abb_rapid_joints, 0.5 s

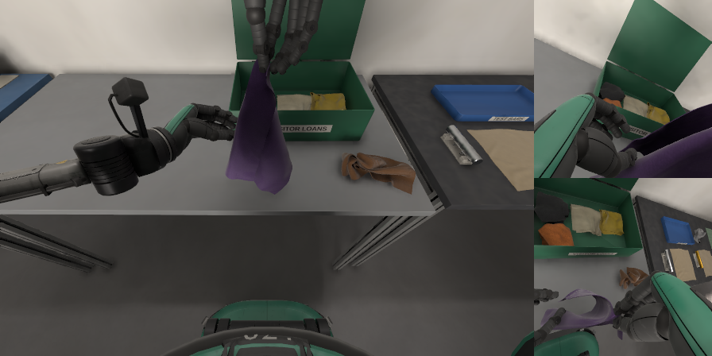R joints 146 12 -109 89 117 -99 108, 433 0 343, -25 11 -96, 69 -68 -25, 0, tips 15 43 125, 24 52 126, 4 50 125, -13 47 122, -28 49 109. L joints 77 74 -87 139 8 -36 148, 469 69 198, 29 -86 -42, -95 -32 0, 22, tips 15 -29 124, 21 -65 125, 4 -67 125, -13 -67 122, -28 -69 109. Torso joints 231. Base. Head 0 46. Camera 139 0 472, 59 0 -81, 0 -100 0
T_ROB_R: MoveAbsJ [146.0,12.0,-109.3,89.0,117.4,-99.1,108.4], vmax, fine, tool0;
T_ROB_R: g_MoveTo 0.0;
T_ROB_R: Set_thumb [14.7,42.7,124.8];
T_ROB_R: Set_index [23.6,52.3,126.3];
T_ROB_R: Set_middle [3.5,50.4,125.2];
T_ROB_R: Set_ring [-12.7,46.9,122.0];
T_ROB_R: Set_little [-27.6,49.0,109.4];
T_ROB_L: MoveAbsJ [77.4,74.1,-86.7,139.1,8.2,-35.6,147.9], vmax, fine, tool0;
T_ROB_L: g_MoveTo 22.5;
T_ROB_L: Set_thumb [15.1,-28.6,124.4];
T_ROB_L: Set_index [20.8,-65.5,125.2];
T_ROB_L: Set_middle [3.9,-66.6,125.2];
T_ROB_L: Set_ring [-12.7,-67.0,121.8];
T_ROB_L: Set_little [-27.9,-69.3,109.4];
Set_torso [230.8];
Set_base [0.0,0.0,0.0];
Set_head [0.0,45.7];

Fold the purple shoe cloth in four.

T_ROB_R: Set_thumb [16.1,58.6,118.9];
T_ROB_R: Set_index [20.5,40.0,121.5];
T_ROB_R: Set_middle [4.1,47.0,123.4];
T_ROB_R: Set_ring [-12.6,47.6,121.9];
T_ROB_R: Set_little [-27.7,49.7,109.4];
T_ROB_L: MoveAbsJ [75.3,68.2,-86.4,136.7,5.2,-39.0,149.1], vmax, fine, tool0;
T_ROB_L: Set_thumb [15.1,-28.3,123.9];
T_ROB_L: Set_index [20.8,-65.3,125.2];
T_ROB_L: Set_middle [3.8,-65.8,125.2];
T_ROB_L: Set_ring [-12.7,-65.7,121.8];
T_ROB_L: Set_little [-27.9,-68.5,109.4];
Set_base [0.1,0.0,0.0];
Set_head [0.0,45.6];
